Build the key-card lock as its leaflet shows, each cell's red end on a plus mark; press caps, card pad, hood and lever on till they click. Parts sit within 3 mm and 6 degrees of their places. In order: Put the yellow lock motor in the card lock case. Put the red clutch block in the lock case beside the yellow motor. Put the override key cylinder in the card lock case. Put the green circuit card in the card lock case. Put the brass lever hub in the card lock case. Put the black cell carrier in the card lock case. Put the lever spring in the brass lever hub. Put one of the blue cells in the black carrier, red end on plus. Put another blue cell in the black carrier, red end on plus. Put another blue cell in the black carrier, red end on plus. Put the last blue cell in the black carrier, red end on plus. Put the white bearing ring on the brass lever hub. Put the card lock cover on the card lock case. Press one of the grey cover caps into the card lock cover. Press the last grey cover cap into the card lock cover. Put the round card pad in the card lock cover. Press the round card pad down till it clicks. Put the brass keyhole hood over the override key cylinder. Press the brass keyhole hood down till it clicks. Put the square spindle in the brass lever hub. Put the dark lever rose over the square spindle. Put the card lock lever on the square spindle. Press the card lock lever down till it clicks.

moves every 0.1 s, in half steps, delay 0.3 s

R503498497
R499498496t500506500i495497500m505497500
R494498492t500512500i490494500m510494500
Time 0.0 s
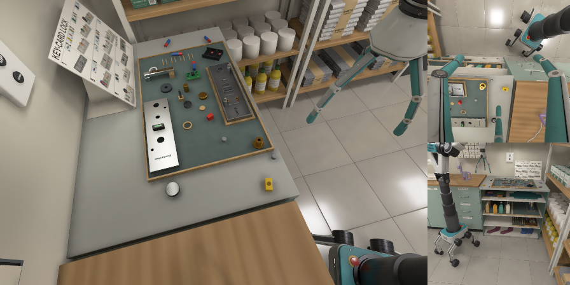C557 R574596331500600500478500402175t500404700i583548700m417548700e637478374

R491498492t500512500i490494500m510494500
Rt500511500i491495500m509495500
Rt500511500i490495500m510495500
Rt500511500i491495500m509495500
Rt500511500i491495500m509495500
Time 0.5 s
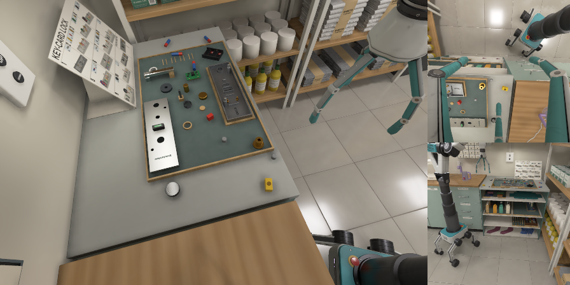C557 R573596330500600500478500402157t500416700i573542700m427542700e636478373

Rt500511500i491494500m509494500
Rt500511500i491494500m509494500
R501496496t500511500i490494500m510494500
R503494494t500511500i490495500m510495500
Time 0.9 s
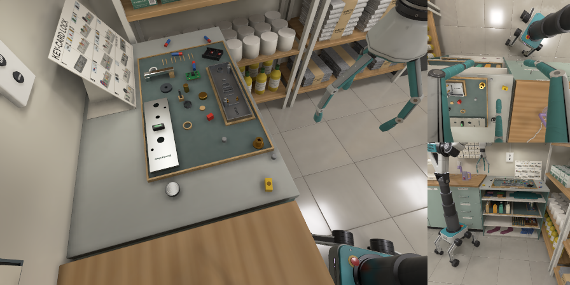C557 R572596330500600500478500402129t500430700i562536700m438536700e635478373

Rt500511500i490495500m510495500
Rt500512500i490494500m510494500
Rt500512500i490494500m510494500
Rt500512500i490494500m510494500
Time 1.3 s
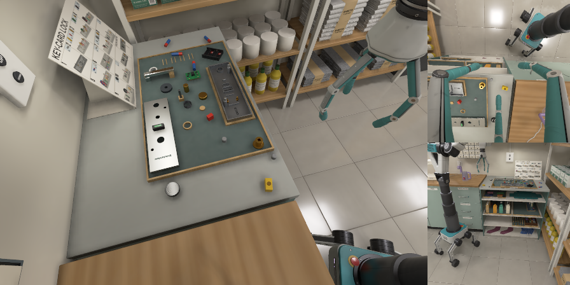C557 R572596330500600500478500402100t500445700i549528700m451528700e636478373

Rt500512500i489494500m511494500
Rt500512500i489494500m511494500
Rt500506500i491494500m509494500
Rt500504500i495497500m505497500
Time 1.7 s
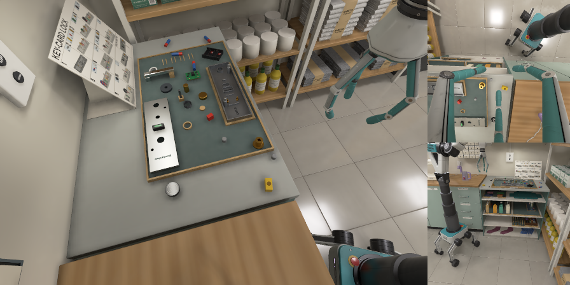C557 R572595330500600500478500402073t500459700i538522700m462522700e636477373

Rt500505499i495497499m505497499e509510506
Rt500501500i499500500m501500500e511514506
Re514518506
Re517520506
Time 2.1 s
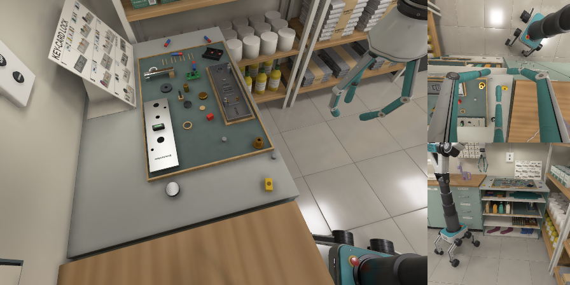C557 R572595330500600500478500402045t500472700i525514700m475514700e636477373

R501496496e517524506
Re520526505
Re520530505
Re520532505
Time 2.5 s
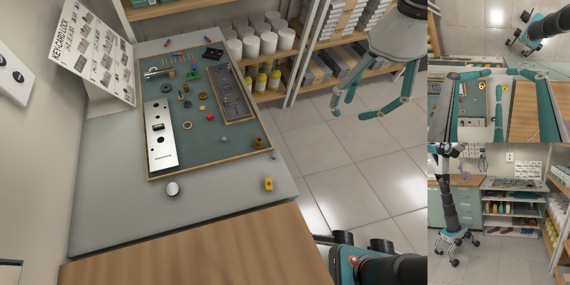C557 R572596330500600500478500402042t500473700i524514700m476514700e637479373

Re521534504
Re521538504
R503496497e524540504
Re524542504
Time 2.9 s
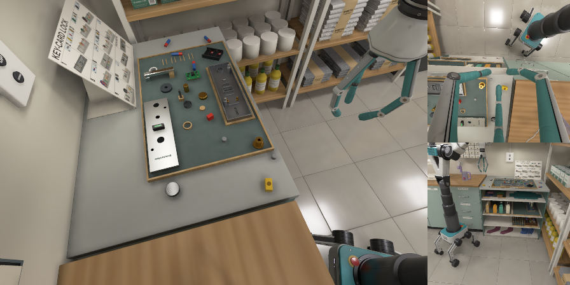C557 R572595330500600500478500403042t500473700i524514700m476514700e640484373

Re523544503
Re521546504
Re520546503
Re518548504
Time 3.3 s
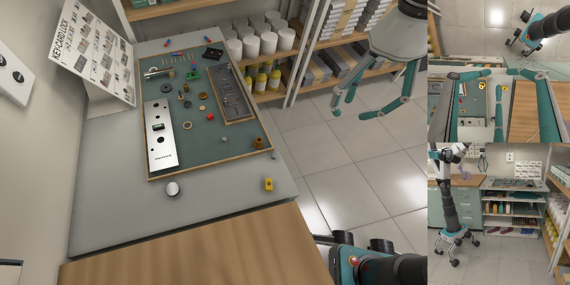C557 R573595330500600500478500403042t500473700i524514700m476514700e643490373

Re517548503
Re517548503
Re514548503
Re514548503
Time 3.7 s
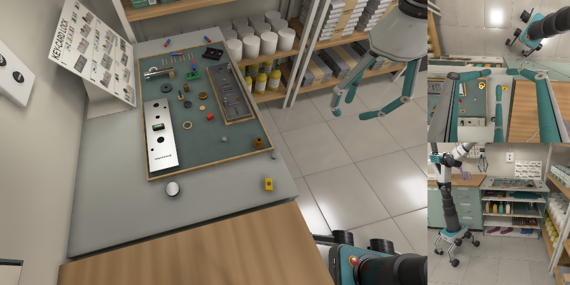C557 R573595330500600500478500402042t500473700i524514700m476514700e647497373

Re513550504
Re511550503
Re510550504
Re509550503
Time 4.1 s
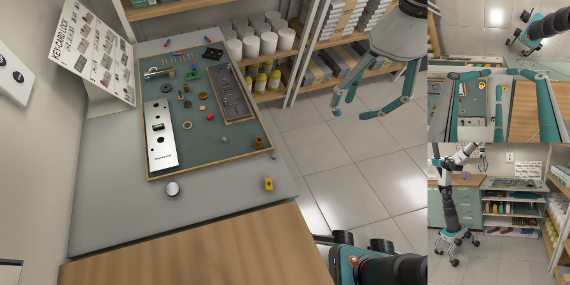C557 R573595330500600500478500403042t500473700i524514700m476514700e649505372

Re507552504
Re504552504
Re504550504
Re503550503
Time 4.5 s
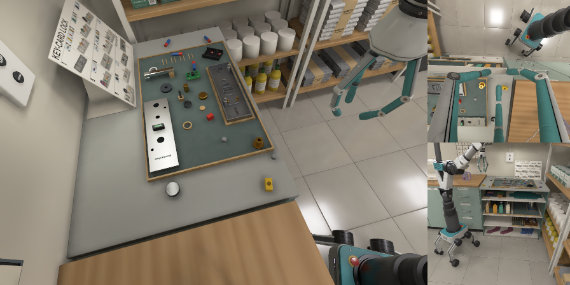C557 R572595330500600500478500402042t500473700i524514700m476514700e651513372

Re501552504
Re499552504
Re499546504
R501498496e499538504
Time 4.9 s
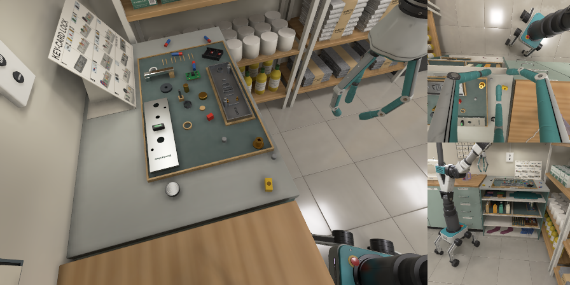C557 R573595330500600500478500403042t500473700i524514700m476514700e651521372

Re497532506
Re496530504
R501500499
Re496524504
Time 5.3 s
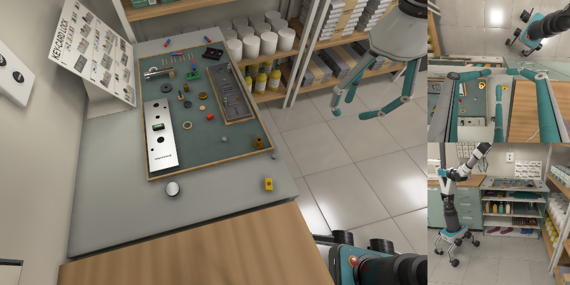C557 R572595330500600500478500403042t500473700i524514700m476514700e651529372

hold
R501500496
Re499512504
hold
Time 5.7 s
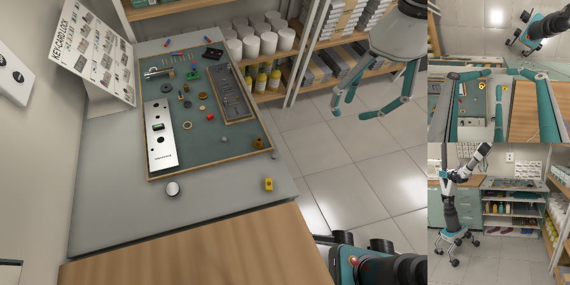C557 R572595330500600500478500403042t500473700i524514700m476514700e651533372

hold
hold
hold
hold
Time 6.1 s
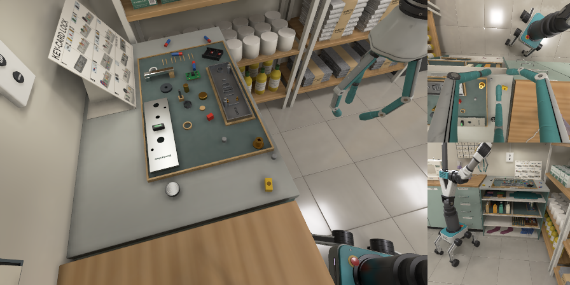C557 R573595330500600500478500403042t500473700i524514700m476514700e650534372

R500500500
R501500504499500501500
R500498511499500504500
R500498520497500506500e521518515
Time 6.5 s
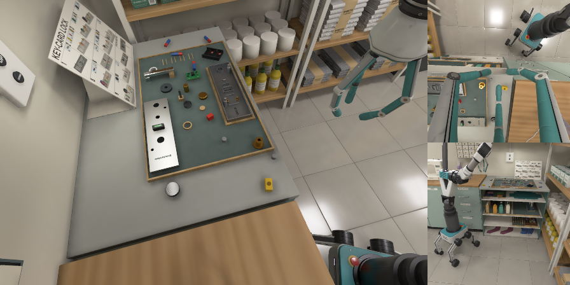C557 R573595330500600500478500403042t500473700i524514700m476514700e650534372

R500498528497500509500e528522517
R500500534494500511500e534530522
R500502542493500513500e540538528
R500506551492498514500e543546531
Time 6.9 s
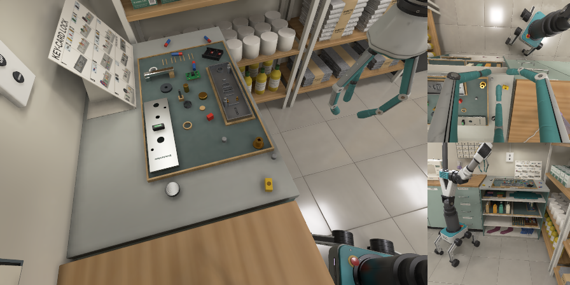C557 R572596332498600499478499403042t500473700i524514700m476514700e652536373

R499508555492498517500e546554534
R496514558492496520500e546564536
R496518561492496520500e544572538
R493524561490494521500e541580538
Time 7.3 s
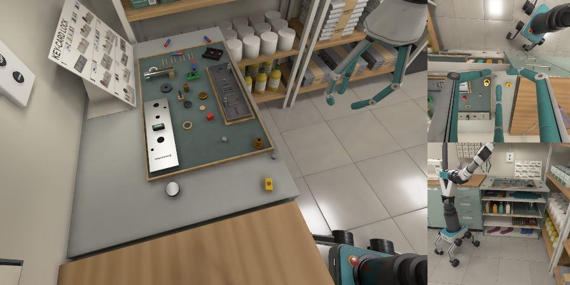C557 R571596339491599494478492403042t500473700i524514700m476514700e659542377

R491530558490490521500e537588539
R485538552492488523500e527596541
R478544545490484524500e519604541
R469550537492482526500e509610540
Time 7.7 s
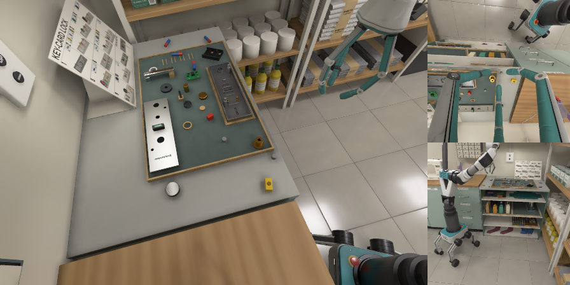C557 R570599350479597488482484403042t500473700i524514700m476514700e667553383

R461554526492478526500e495610537
R449556512495474526500e480608534
R439558496497470525500e463608531
R431556479500466525500e451610530
